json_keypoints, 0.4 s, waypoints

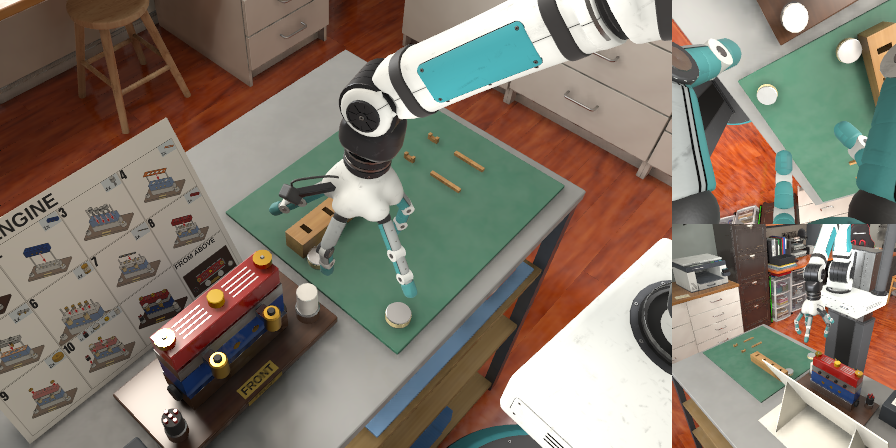R 454 192 210, 3 7 -100, 25 -97 -6, 103, tips 0 -63 146, 112 -36 130, 34 47 147, -34 47 147, -113 -37 129. Base. Camera 43 588 951, 47 -41 -78, -65 -76 1
{"arm": {"points": [450.3, 183.6, 329.9, 438.9, 251.9, 214.1, 469.4, 132.9, 206.4], "thumb": [0.0, -63.4, 146.4], "index": [111.8, -36.2, 130.2], "middle": [33.6, 46.5, 146.6], "ring": [-34.0, 46.6, 146.8], "little": [-112.8, -37.0, 129.1]}, "base": [0.0, 0.0, 0.000]}

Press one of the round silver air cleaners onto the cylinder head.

{"arm": {"points": [440.9, 174.6, 320.7, 418.4, 219.5, 202.6, 468.1, 143.5, 199.3], "thumb": [0.0, -50.1, 146.4], "index": [113.1, -36.6, 129.3], "middle": [22.5, 31.1, 146.7], "ring": [-22.8, 31.2, 146.8], "little": [-112.7, -37.0, 129.2]}}
